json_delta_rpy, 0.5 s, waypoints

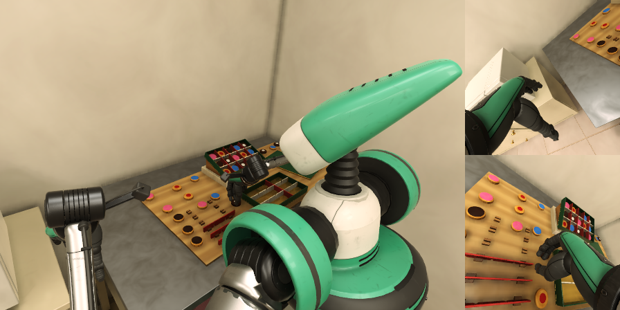R 464 -83 85, 2 0 -100, 96 -28 1, 14, tips 15 33 124, 24 62 125, 6 62 126, -10 40 66, -21 39 59. L 334 428 247, 0 0 -100, -100 0 0, 96, tips 15 12 123, 21 -106 124, 4 -106 125, -13 -107 122, -28 -104 102. Base. Camera -135 485 689, 66 -60 -45, -65 -76 6

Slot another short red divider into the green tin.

{"right": {"position": {"x": -1.0, "y": 71.0, "z": -21.4}, "rotation": {"roll": 0.4, "pitch": 0.6, "yaw": 19.4}, "grip": 0.14, "thumb": {"thumb_x": 0.1, "thumb_y": -0.2, "thumb_z": 0.0}, "index": {"index_x": 0.0, "index_y": -0.7, "index_z": 0.0}, "middle": {"middle_x": 0.0, "middle_y": 0.1, "middle_z": 0.0}, "little": {"little_x": 0.2, "little_y": 0.0, "little_z": 0.1}}, "left": {"position": {"x": 0.0, "y": 0.0, "z": 0.1}}}
